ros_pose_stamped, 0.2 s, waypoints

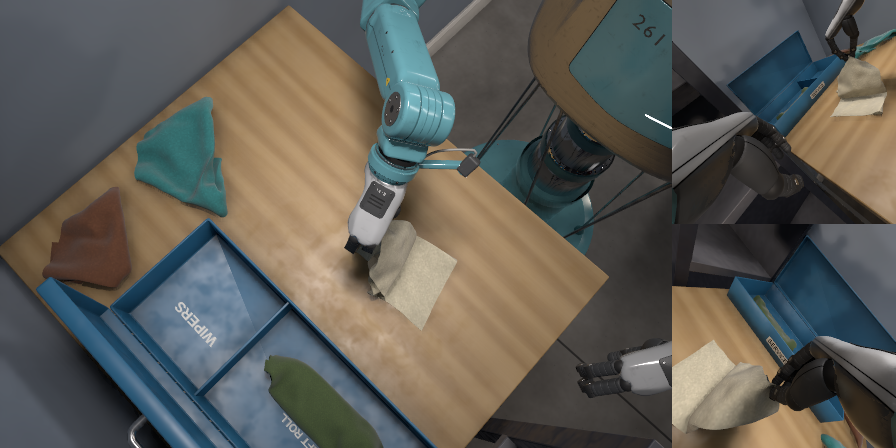R 521 -141 977, 1 -3 -100, 97 23 0, 0, tips 16 37 124, 22 52 125, 4 52 126. L 438 212 988, 11 -19 -98, -91 37 -17, 36, tips 15 -21 124, 21 -73 125, 4 -73 125. Base. Camera 722 -23 1773, -22 -20 -96, -70 72 1
right_pose: {position: {x: 0.5215, y: -0.1409, z: 0.9766}, orientation: {x: 0.622, y: 0.783, z: -0.011, w: 0.014}}
right_gripper: {position: 0.0000}
right_thumb: {thumb_x: 0.0158, thumb_y: 0.0374, thumb_z: 0.1245}
right_index: {index_x: 0.0215, index_y: 0.0523, index_z: 0.1248}
right_middle: {middle_x: 0.0040, middle_y: 0.0519, middle_z: 0.1256}
left_pose: {position: {x: 0.4378, y: 0.2118, z: 0.9881}, orientation: {x: 0.550, y: -0.828, z: 0.109, w: 0.009}}
left_gripper: {position: 0.0363}
left_thumb: {thumb_x: 0.0147, thumb_y: -0.0213, thumb_z: 0.1242}
left_index: {index_x: 0.0214, index_y: -0.0725, index_z: 0.1253}
left_middle: {middle_x: 0.0038, middle_y: -0.0727, middle_z: 0.1252}
base: {forward: 0.0000, left: 0.0000, turn_left: 0.000}

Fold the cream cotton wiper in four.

right_pose: {position: {x: 0.5234, y: -0.1530, z: 0.9766}, orientation: {x: 0.622, y: 0.783, z: -0.011, w: 0.014}}
right_thumb: {thumb_x: 0.0166, thumb_y: 0.0535, thumb_z: 0.1188}
right_index: {index_x: 0.0205, index_y: 0.0434, index_z: 0.1210}
right_middle: {middle_x: 0.0045, middle_y: 0.0466, middle_z: 0.1229}
left_pose: {position: {x: 0.4381, y: 0.2118, z: 0.9880}, orientation: {x: 0.550, y: -0.828, z: 0.109, w: 0.009}}
left_gripper: {position: 0.0366}
left_thumb: {thumb_x: 0.0148, thumb_y: -0.0211, thumb_z: 0.1242}
left_index: {index_x: 0.0214, index_y: -0.0726, index_z: 0.1253}
left_middle: {middle_x: 0.0038, middle_y: -0.0728, middle_z: 0.1251}
base: {forward: -0.0016, left: 0.0110, turn_left: 0.000}
